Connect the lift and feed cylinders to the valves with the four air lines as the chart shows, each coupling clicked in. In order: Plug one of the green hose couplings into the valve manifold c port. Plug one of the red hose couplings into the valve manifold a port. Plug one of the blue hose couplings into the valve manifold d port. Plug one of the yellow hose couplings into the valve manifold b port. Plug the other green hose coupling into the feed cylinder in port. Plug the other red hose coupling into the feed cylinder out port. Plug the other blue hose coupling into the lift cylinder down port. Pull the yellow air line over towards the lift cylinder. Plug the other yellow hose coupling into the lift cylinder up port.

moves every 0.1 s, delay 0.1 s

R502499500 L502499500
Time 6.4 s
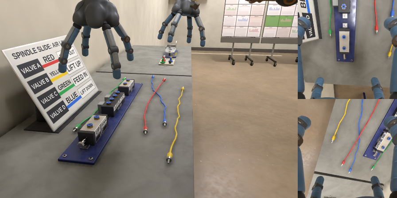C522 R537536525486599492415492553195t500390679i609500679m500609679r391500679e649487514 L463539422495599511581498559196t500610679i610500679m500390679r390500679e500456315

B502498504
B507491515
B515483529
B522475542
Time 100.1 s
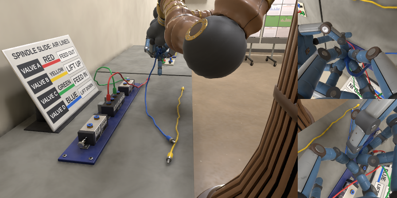C522 R513553503496564423400499505000t500491662i615500677m500509663r385500677e615511589 L513547498493576565568551447009t500515678i515500679m500486678r487500678e531517352

Lt500475483i462500471m500535473r536500472
Rt500509492m500484486 Lt500473481i459500467m500539469r539500468
Rt500508494m500485488 Lt500470478i456500462m500542464r543500463
R501500499500500500500t500507495m500487490 Li456500463
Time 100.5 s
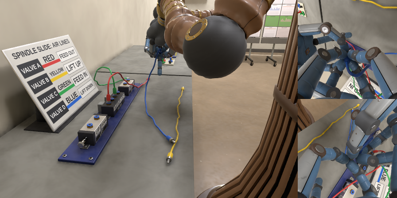C522 R513553503496564423400499505000t500491662i616500677m500509663r385500677e615511589 L513547499493576565567551447008t500514677i514500678m499487678r487500678e531517352

Rt500502498m500495497
Rt500499500m500501500
Rt500498500
Rt500498500m500502500 Lt500473480i459501466m502539467r541499466
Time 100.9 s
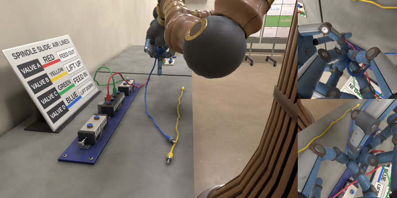C522 R513553503496564423400499505000t500490662i616500677m500510663r385500678e615511589 L513547498493576565568551447008t500514677i513499678m498487678r486501678e531517352

Rt500497500m499503500 Lt500478485i466502474m502533475r534499474
Rt500494500i506500497m499506500r494500497 Lt500479487i468502477m502531478r532499477
Rt500489500i517500491m499513499r483500491
R501499499i517500490m500512500r479500487
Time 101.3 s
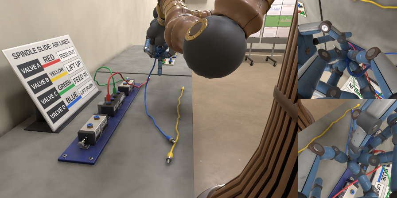C522 R513554503496564423400499505007t500487662i616500677m500513663r384500677e615511589 L513547498493576565568551447008t500514677i513498678m497487678r486501678e531517352

Ri516500490m500508501r480500487
Rt500498501i514500490m500502501r486500490
Ri513500490r490500492
Ri513500489 Lt500477484i466502474m503533475r535499474
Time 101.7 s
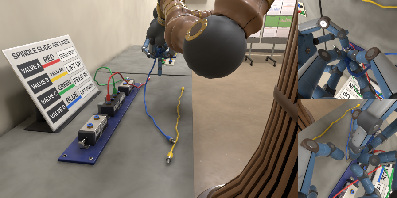C522 R513554504496564424400499505027t500477663i635500667m500524663r358500661e615511589 L513546498493576565568551447008t500514678i513498678m497487678r486501678e530517352

R501498501i513500489r497500497 Lt500474482i462502470m503537471r538499470
R501498505i516500486r497500497 Lt500472479i459502465m503540466r542499465
R502498513i514500487r496500497 Lt500470478i457502463m503542464r543499463
R502498519i513500488r496500496
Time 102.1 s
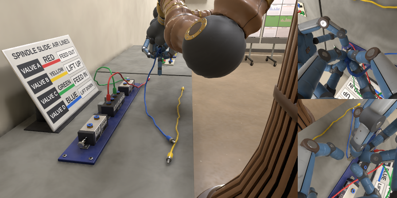C522 R513554505496565424400499505027t500477663i640500662m500523663r357500660e616510590 L513546498493576564568551447007t500514677i513498678m497487677r486501678e530517352

R502495526i510500490r497500497 Lt500471478
R503491532i502500498r499500499e504488511 L500500499t500475483i463502471m503536472r538499471
R501485535i495500505 L498500497499500501500t500479487i468502477m503531478r532499477
R498482535500501500500i497500503 L495501496496500501500
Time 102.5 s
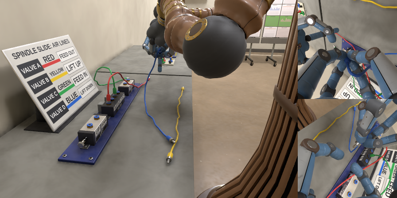C522 R513551518496564424400499505027t500477663i649500654m500523663r354500657e619506594 L512547498493576564567551447008t500514677i513498678m497487678r486501678e530517352

R490484532499502502500 L490504493492501500500t500479486
R480489527498503505500 L484506491489502500500
R469496519497505508500i501500499 L480507489486503501500
R461502513496507510500e488511491 L478508488483503501500
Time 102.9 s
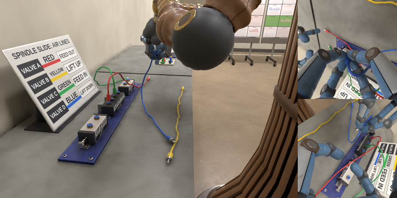C522 R507545532489562422401494509027t500477663i646500658m500523663r354500657e617505594 L507549495493584554566544439008t500514678i513498678m497487678r486501678e520510356

R462504509496508510500i501500499e487512490 L477508488482502501500t500476483i464502472m503535473r537499472
R467504507497507509500e489512490 L477508488483502502500t500477484i466502474m503533475r535499474
R476503504498505507500 L478508488483503502500t500478485i467502475m503532476r534499475
R486502501499504505500 L478509488482503501500t500476483i464502472m503535473r537499472e473473526
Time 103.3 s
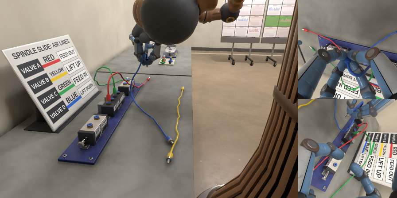C522 R490547536475555420403482519027t500477663i645500658m500523663r354500657e612509591 L496554489493595531562528427008t500514678i513498678m497487678r486501678e507500366

R494500499 L477508489483503501500t500477484i466502474m503533475r535499474e476474527
L476508490485502501500t500475482i462502470m503537471r538499470e480477525
L475508493488502501500t500472479i459502465m503540466r542499465
L474507496492501501500t500471478i457502463m503542464r544499463
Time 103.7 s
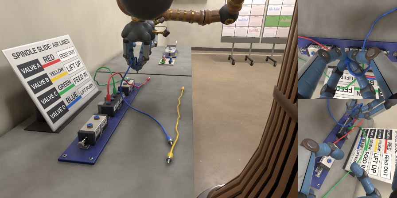C522 R487547537471554421404479521027t500477663i645500659m500523663r354500657e612510590 L487558485493599510559512420008t500514678i513498678m497487677r486501678e500492374

L472506500496500501500
L471506502498500501500
R501499499 L473507502t500474481i461502468m503538469r540499468
L477509502t500471478i457502463m503542464r543499463e497496509
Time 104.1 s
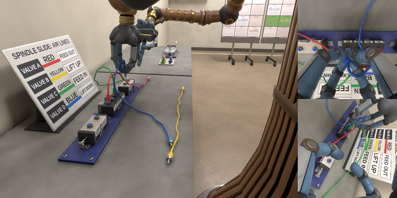C522 R487547537471554421405479521027t500477663i645500659m500523663r354500657e613511590 L473562485493600501558505419007t500513677i513498678m497487677r486501678e497487382

L485512502e499498508
L491515501
L497516499
L500514499t500475483i463502471m503536472r538499471
